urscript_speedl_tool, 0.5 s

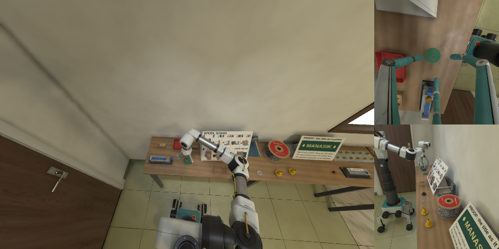R -6 1027 418, 0 100 -2, -39 -2 -92, 84, tips 0 -48 200, 42 24 199, -42 24 199. Base. Camera 1905, 0 79 61, 100 0 0

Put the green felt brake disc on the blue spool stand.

speedl(in_tool([-0.009, -0.003, 0.017, 0.00, 0.00, 0.00]), a=5)
rq_move(133)
set_thumb([0.000, 0.000, 0.000])
set_index([0.000, 0.000, 0.000])
set_middle([0.000, 0.000, 0.000])
set_base([0.000, 0.000, 0.000])
